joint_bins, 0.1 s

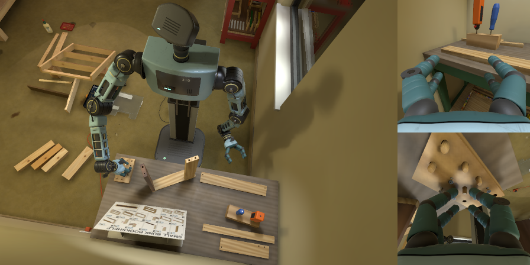R joints 35 35 -60 56 -103 73 -37, 414 -263 57, -27 26 -93, -70 -72 0, 18, tips 18 -17 131, 19 17 131, -19 16 131, -19 -17 131. L joints 6 26 -113 41 -41 -103 -97, 235 404 47, 87 49 -2, 49 -87 -2, 84, tips 19 50 131, 19 -51 131, -19 -50 131, -19 50 131. Torso joints 920. Base. Camera 725 114 1441, -41 1 -91, -15 99 8

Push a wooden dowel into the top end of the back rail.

128 128 128 128 128 128 128 35 128 130 128 128 126 128 128 126 128 128 131 128 128 128 128 128 128 128 128 192 128 128 128 128 128 128 128 128 128 128 128 128 128 128 128 128
